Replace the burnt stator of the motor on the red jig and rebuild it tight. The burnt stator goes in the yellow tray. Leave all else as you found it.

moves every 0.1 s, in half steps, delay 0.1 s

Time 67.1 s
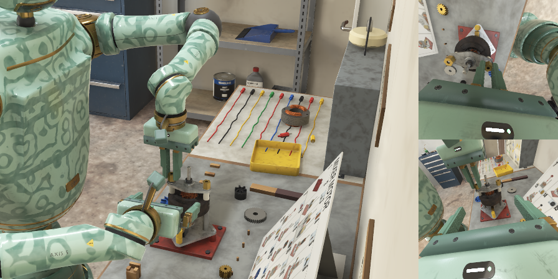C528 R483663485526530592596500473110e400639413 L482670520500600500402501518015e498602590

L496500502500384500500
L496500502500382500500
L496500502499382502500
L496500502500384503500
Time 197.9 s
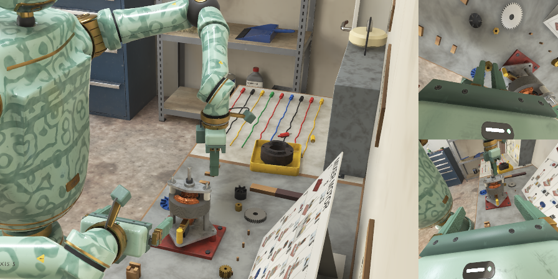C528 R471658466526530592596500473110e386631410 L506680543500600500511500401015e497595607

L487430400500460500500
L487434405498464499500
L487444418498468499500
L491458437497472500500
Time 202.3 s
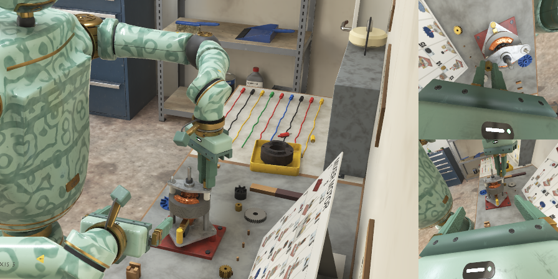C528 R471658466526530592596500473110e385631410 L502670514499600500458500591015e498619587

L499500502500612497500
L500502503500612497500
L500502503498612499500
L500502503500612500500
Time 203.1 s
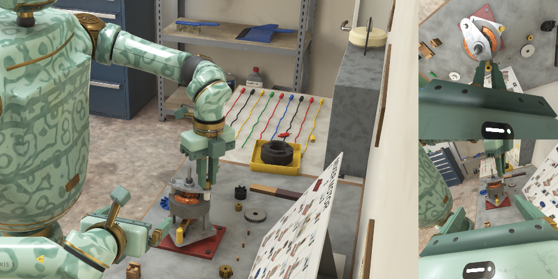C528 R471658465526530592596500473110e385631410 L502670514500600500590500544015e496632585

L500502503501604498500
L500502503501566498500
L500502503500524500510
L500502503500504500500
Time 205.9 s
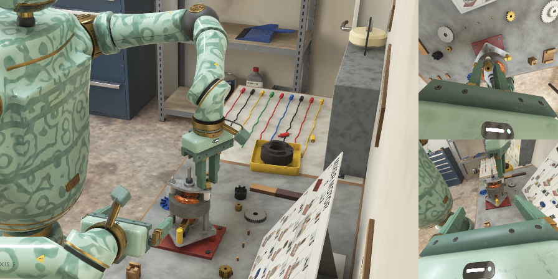C528 R471658466526530592596500473110e385631410 L502671514500600500435500424025e497600585

L499498502500382500500
L497498500500382500500
L497498500499390502500
L500498500499430502500
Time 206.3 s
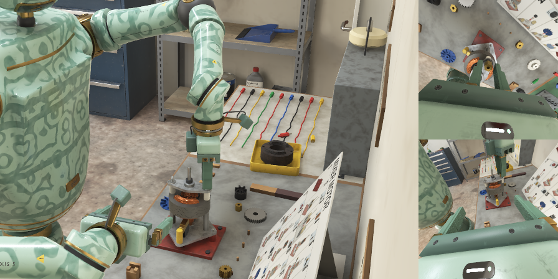C528 R471658466526530592596500473110e385631410 L502670514500600500526500403025e493590582

L500500500500474500500
hold
hold
L499498502500502500485
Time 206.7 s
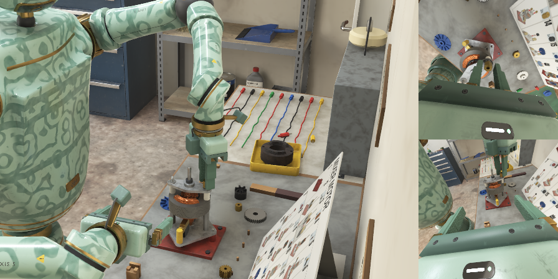C528 R471658466526530592596500473110e385631410 L502671514500600500537500407025e493589581

hold
hold
hold
L499498502500508500495
L499498502500548500504
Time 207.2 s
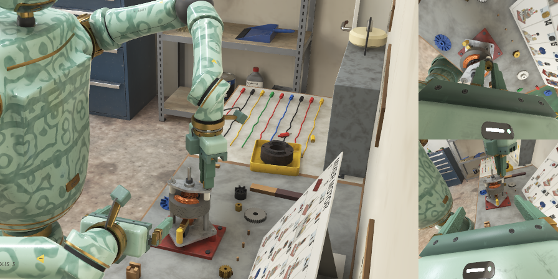C528 R471658466526530592596500473110e385631410 L502671514500600500536500407015e493589581

L499498502500592500500
L499498502500614500500
L499498502500618500500
L500498500500618500500
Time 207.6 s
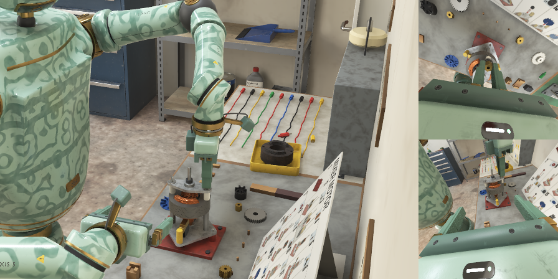C528 R471658466526530592596500473110e385631410 L502671514500600500470500404015e496597584

L500498500498616499500
L499498502498618499500
L499498502498618499500
L499500502500618500500
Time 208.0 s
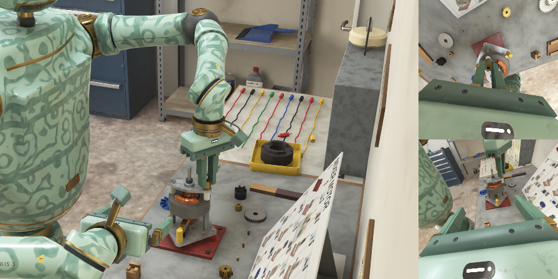C528 R471658466526530592596500473110e385631410 L502671514500600500413500451015e498604586

L499500502501618498500
L499500502500618497500
L499500502498616499500
L499500502500618500500
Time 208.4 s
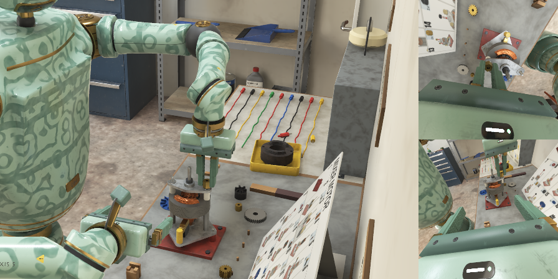C528 R471658466526530592596500473110e385631410 L502671514500600500407500536015e499612587

L499500502500618500500
L499500502498618499500
L499500502500618497500
L499500502500618497500
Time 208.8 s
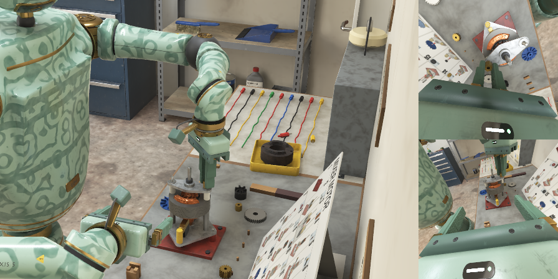C528 R471658466526530592596500473110e385631410 L502671514499600500466500594015e498619587

L499500502500618500500
L500500503500618500500
L500500503498618499500
L500500503498618499500
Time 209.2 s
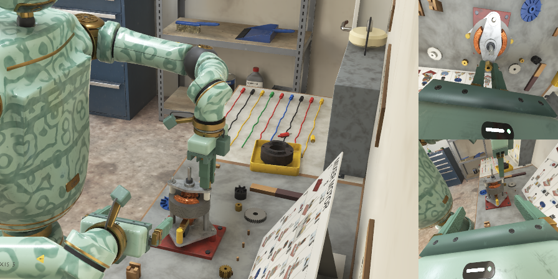C528 R471658466526530592596500473110e385631410 L502671514499600500551500586015e497626585

L500500503498618499500e490540490
L499500502500618500500
L499500502501610498500
L500500503500570500500
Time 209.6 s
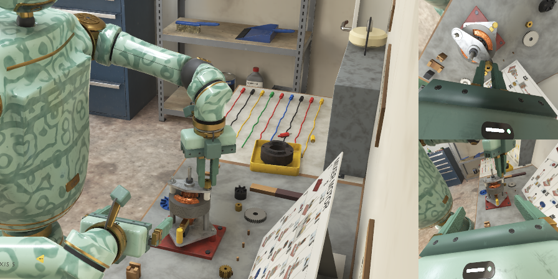C528 R471658466526530592596500473110e385631410 L502671514500600500600500507015e495635583

L500500503500528500510
hold
hold
hold
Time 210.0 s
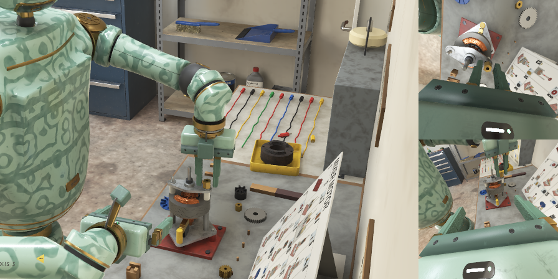C528 R471658466526530592596500473110e386631410 L502671514500600500599500485025e495637583

L497498500500490500500
L497498500500450500500
L500498500500408500500e509478509
L500500500500386500500
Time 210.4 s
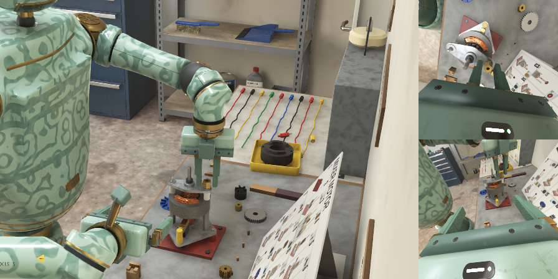C528 R471658466526530592596500473110e386631410 L502671514500600500600500500025e495635583

L500500500500384500500
L499498502500382500500
L497498500499382502500
L500498500499382502500
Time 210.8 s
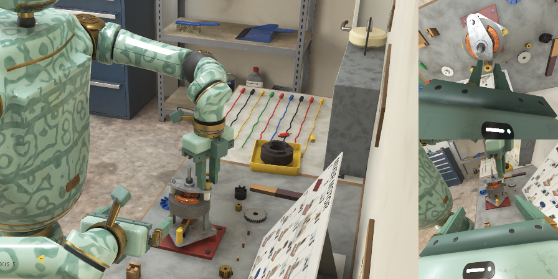C528 R471658466526530592596500473110e385631410 L502671514500600500557500582025e498626586

L500498500500382500500e504470505
L499498502500382500500
L497498500500382500500
L500498500500382500500
